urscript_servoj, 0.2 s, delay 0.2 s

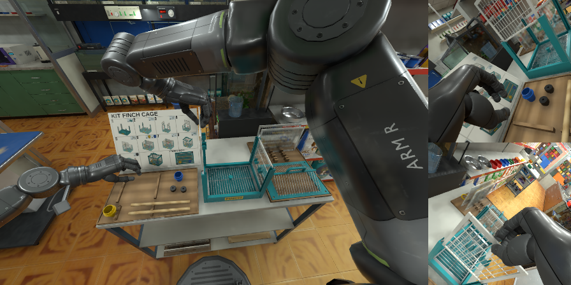R joints 127 -12 -114 69 108 -115 137, 445 11 376, 2 -15 -99, 28 -95 15, 0, tips 16 42 124, 20 55 126, 3 52 125, -12 48 121, -28 51 109. L joints 3 76 -15 114 124 -34 -59, 405 266 173, 27 -39 -88, -50 72 -47, 16, tips 15 -31 125, 24 -62 125, 6 -62 125, -10 -40 66, -21 -39 60. Torso joints 380. Base. Head -5 43. Camera 75 -4 628, 73 -6 -68, -9 -100 0
servoj([2.2250, -0.2029, -1.9927, 1.2003, 1.8776, -2.0057, 2.3846]) # right
rq_move(255) # right
set_thumb([0.016, 0.042, 0.124]) # right
set_index([0.020, 0.055, 0.126]) # right
set_middle([0.003, 0.052, 0.125]) # right
set_ring([-0.012, 0.048, 0.121]) # right
set_little([-0.028, 0.051, 0.109]) # right
servoj([0.0460, 1.3295, -0.2543, 1.9827, 2.1608, -0.5896, -1.0295]) # left
rq_move(213) # left
set_thumb([0.015, -0.031, 0.125]) # left
set_index([0.024, -0.062, 0.125]) # left
set_middle([0.006, -0.062, 0.125]) # left
set_ring([-0.010, -0.040, 0.066]) # left
set_little([-0.021, -0.039, 0.060]) # left
set_torso([0.380])
set_base([0.000, 0.000, 0.0000])
set_head([-0.0861, 0.7509])

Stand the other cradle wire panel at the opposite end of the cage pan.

servoj([2.1541, -0.1879, -1.9653, 1.2376, 1.8228, -2.0057, 2.4431]) # right
set_thumb([0.012, 0.077, 0.104]) # right
set_index([0.019, 0.028, 0.111]) # right
set_middle([0.005, 0.040, 0.119]) # right
set_ring([-0.011, 0.044, 0.119]) # right
set_little([-0.027, 0.051, 0.109]) # right
servoj([0.0480, 1.3290, -0.2557, 1.9826, 2.1593, -0.5900, -1.0279]) # left
rq_move(212) # left
set_middle([0.006, -0.062, 0.126]) # left
set_base([0.000, 0.000, -0.0001])
set_head([-0.0854, 0.7491])
